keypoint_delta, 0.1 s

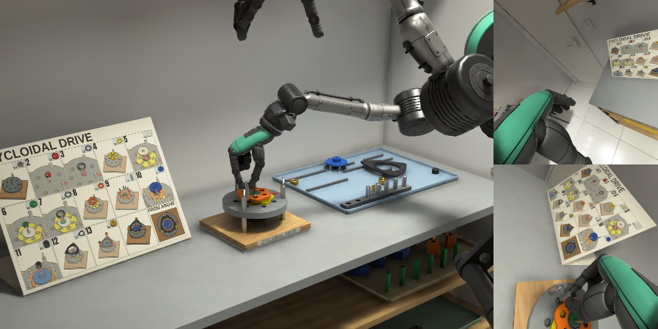R -3 638 1661, -1 100 0, -100 -1 -5, 1, tips 15 34 125, 16 56 126, 6 45 63, -11 43 56, -22 42 50. L 52 207 1199, 0 100 -1, 100 0 3, 96, tips 15 12 123, 21 -106 124, 4 -106 125, -13 -107 122, -28 -104 102. Base. Camera 1572, 0 34 94, 100 0 0

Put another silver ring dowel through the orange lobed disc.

R501504500495500499504500500t501509497i502490497m500500500r500500500l501499501 L500500500 B500500500
